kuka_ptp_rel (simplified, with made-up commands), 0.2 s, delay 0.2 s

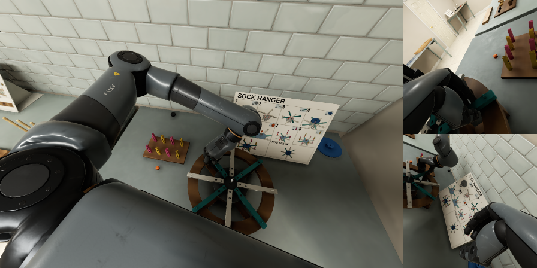R joints 62 129 -60 117 146 -62 -53, 422 -418 1157, 1 0 -100, 62 78 0, 23, tips 17 27 124, 25 66 125, 6 67 125, -13 40 67. L joints 82 40 -89 113 113 -98 -129, 369 68 928, -3 1 -100, 80 -59 -3, 11, tips 16 -33 124, 25 -60 125, 6 -60 125, -13 -42 57. Torso joints 700. Base. Camera 118 25 1445, 55 20 -81, 35 -94 0

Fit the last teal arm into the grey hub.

R: GRIP(23.5)
L: PTP_REL {A1 -0.03, A2 0.06, A3 -0.02, A4 0.06, A5 -0.04, A6 0.01, A7 -0.01}
L: GRIP(0.0)
L: SET_thumb({thumb_x -0.2, thumb_y 1.8, thumb_z 0.8})
L: SET_ring({ring_x -0.2, ring_y -1.3, ring_z -0.5})
